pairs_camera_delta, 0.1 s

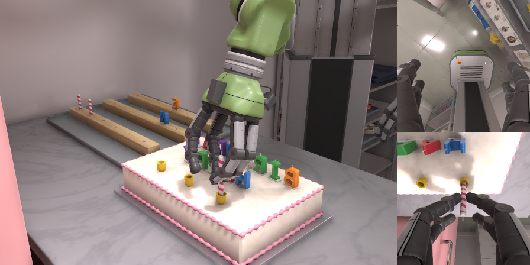R 24 58 634, -27 95 15, 66 29 -69, 4, tips 18 -10 147, 18 10 147, -18 22 147, -18 -22 147. L 509 6 977, 1 93 36, -100 0 5, 126, tips 18 74 147, 18 -74 147, -18 -74 147, -18 74 147. Base. Camera 414, -1 -93 -36

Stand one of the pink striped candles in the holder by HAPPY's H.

R: position x=+1 y=+5 z=+2 grip=-4 thumb thumb_x=+0 thumb_y=+5 thumb_z=-2 index index_x=+0 index_y=-7 index_z=-3 middle middle_x=+0 middle_y=+0 middle_z=+0 ring ring_x=+0 ring_y=+0 ring_z=+0 | L: position x=+0 y=+0 z=+0 rotation rx=-0.1 ry=+0.0 rz=+0.0 | base forward=+0 left=+0 turn_left=+0.0
